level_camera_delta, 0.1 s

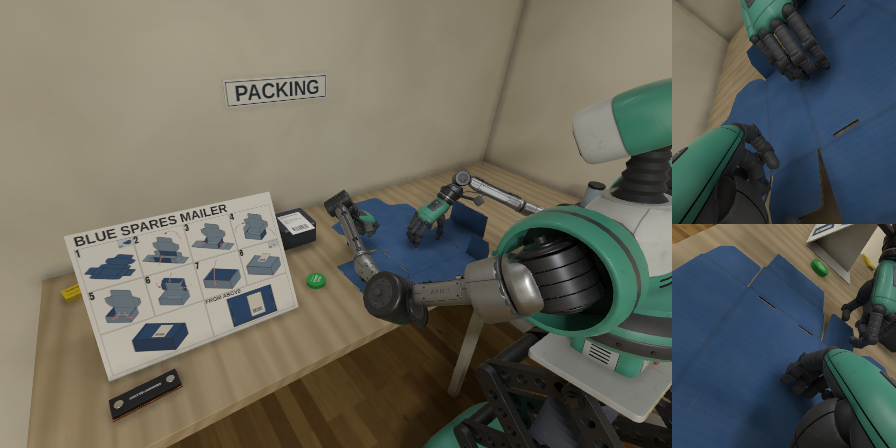R 319 639 961, -1 100 1, -89 0 -46, 74, tips 15 2 125, 21 93 125, 4 88 125, -12 92 122, -28 93 108. L 103 632 932, -3 98 17, -74 10 -66, 30, tips 16 -15 108, 16 -77 108, 6 -44 74, -10 -40 66, -22 -39 60. Base. Camera 1456, 2 52 85, 100 -3 0

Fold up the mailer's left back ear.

R502518501499500497498t500504500i500499500m500505501r500500500 L516478513500500499495t501496497i500500500m500500500r500500500l500500500 B500500500
